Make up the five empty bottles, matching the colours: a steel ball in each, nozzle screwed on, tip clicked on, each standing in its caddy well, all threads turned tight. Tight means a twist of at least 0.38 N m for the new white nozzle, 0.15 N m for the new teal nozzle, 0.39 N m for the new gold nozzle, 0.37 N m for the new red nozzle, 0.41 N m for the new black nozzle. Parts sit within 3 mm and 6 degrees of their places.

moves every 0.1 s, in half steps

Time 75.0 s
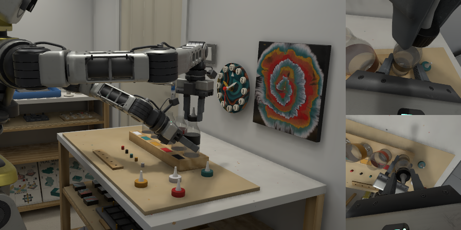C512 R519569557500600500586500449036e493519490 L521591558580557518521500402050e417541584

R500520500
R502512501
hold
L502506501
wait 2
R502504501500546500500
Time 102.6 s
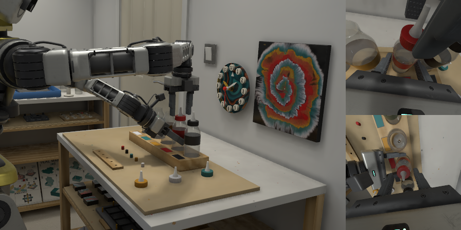C512 R509566575500600500586500552053e489516505 L509590575579557523528500404061e410540603

R495436485500472500500 L466476491
R487450468500452500500 L461470490
R479470450500434500500 L464472490e492480521
R473490434500422500500 L473480490
R466504421500416500500 L483482494
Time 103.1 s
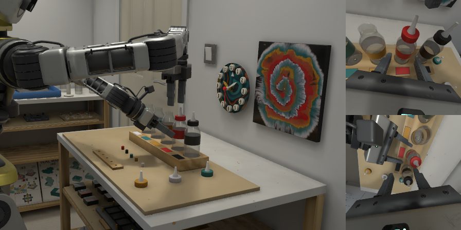C512 R503557563500600500546499589053e492511494 L500583572579557523529500404061e407536609

R463514411500416500500 L488476497
R460522408500418500500 L488464504
R459528407499418502500 L487452511
R461534410497418501500 L485450517
R462542413498416499500 L487458525e486472522
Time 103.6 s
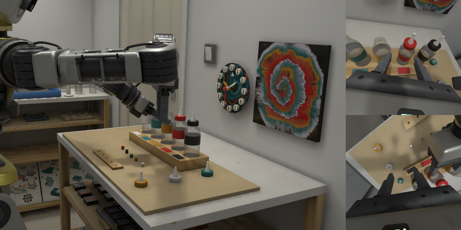C512 R493564538501600500470500595053e492516469 L496572575579557523529500404061e405531613

R465554420500416500500 L487476529e484478523
R468564426499416502500 L485496536e476492528
R471572433499416502500 L480518540e474506527
R473578437500418500500 L477534542
R474578442500422500500 L477542538
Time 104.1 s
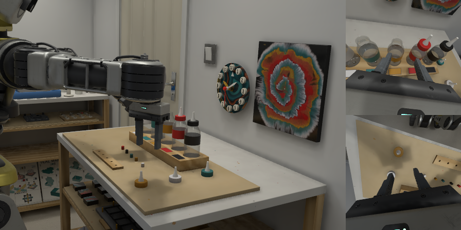C512 R484583519500600500412500547053e485523449 L491575585579557523529500404061e398530621

R476572448500428500500 L481540528
R481558458500442500500 L486530519
R488538469500460500500 L492522514
R493520484500478500500 L496512507
R499508494
